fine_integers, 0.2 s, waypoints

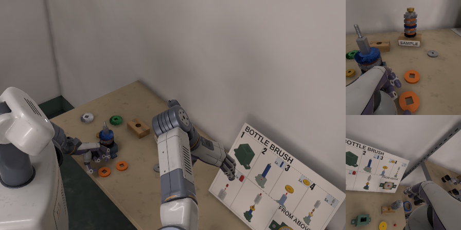R 518 59 1214, 0 0 -100, 100 0 0, 96, tips 15 -12 123, 21 106 124, 4 106 125, -13 107 122, -28 104 102. L 211 464 826, 40 -36 -84, -67 -74 0, 31, tips 15 -15 109, 16 -78 109, 6 -44 74, -10 -40 64, -21 -39 58. Base. Camera 299 -742 2116, 11 75 -65, 99 -12 3
51758,5868,121363,-22214,-22203,1,9600,1495,-1202,12307,2111,10563,12424,395,10632,12533,-1254,10667,12163,-2814,10435,10223,21099,46447,82590,26423,-10225,7820,3064,1545,-1523,10876,1558,-7821,10949,627,-4352,7398,-979,-4038,6448,-2119,-3914,5805,0,0,0

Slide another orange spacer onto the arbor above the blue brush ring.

51768,5858,121355,-22214,-22202,1,9600,1492,-1200,12307,2112,10562,12425,393,10631,12533,-1256,10666,12164,-2815,10434,10224,21330,46250,82338,26431,-10221,7811,3229,1544,-1395,10867,1520,-7916,10947,628,-4367,7462,-981,-4009,6602,-2122,-3911,5983,-7,4,2
